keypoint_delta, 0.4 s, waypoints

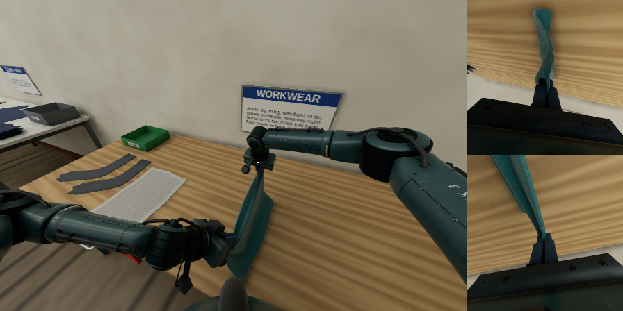R 113 435 498, 16 94 30, -89 1 45, 3. L -9 448 227, 53 73 43, -71 11 69, 3. Base. Head 0 35. Camera 1429, 0 57 82, 100 0 0

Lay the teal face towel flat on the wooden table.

R430594521506491522514491518 L434592523499501497493502504 B500500500
